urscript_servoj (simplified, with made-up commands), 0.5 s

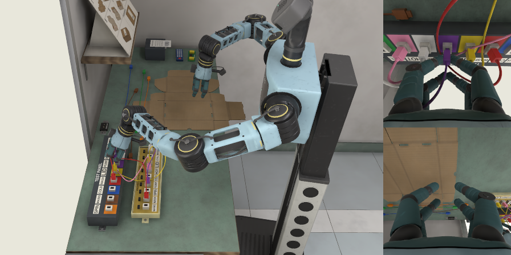R joints 58 72 -63 136 74 -89 -39, 375 -230 183, 15 3 -99, -18 98 0, 28, tips 19 -22 131, 19 22 131, -19 22 131, -19 -22 131. L joints 68 21 -79 67 48 -70 -30, 648 132 94, 43 7 -90, -18 98 -1, 5, tips 19 10 129, 19 -11 130, -19 -5 128, -19 5 128. Torso joints 757. Base. Camera 210 1192 1173, 10 -76 -64, -99 -16 4
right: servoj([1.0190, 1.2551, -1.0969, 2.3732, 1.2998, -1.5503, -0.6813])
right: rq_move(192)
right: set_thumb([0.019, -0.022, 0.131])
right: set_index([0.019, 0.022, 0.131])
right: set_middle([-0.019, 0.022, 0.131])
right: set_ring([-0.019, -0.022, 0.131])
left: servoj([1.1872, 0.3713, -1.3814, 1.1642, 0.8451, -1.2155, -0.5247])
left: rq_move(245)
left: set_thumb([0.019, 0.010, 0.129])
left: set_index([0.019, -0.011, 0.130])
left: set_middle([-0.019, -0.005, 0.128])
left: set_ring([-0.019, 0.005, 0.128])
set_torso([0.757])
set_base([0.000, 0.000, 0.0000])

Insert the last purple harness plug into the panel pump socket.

right: servoj([1.0200, 1.2503, -1.0973, 2.3671, 1.3002, -1.5522, -0.6835])
right: set_middle([-0.019, 0.021, 0.131])
right: set_ring([-0.019, -0.021, 0.130])
left: servoj([1.1761, 0.3630, -1.3856, 1.1413, 0.8401, -1.1973, -0.5300])
left: rq_move(255)
left: set_thumb([0.019, -0.020, 0.110])
left: set_index([0.019, 0.032, 0.093])
left: set_middle([-0.019, 0.031, 0.097])
left: set_ring([-0.019, -0.031, 0.096])
set_base([0.000, 0.000, -0.0004])
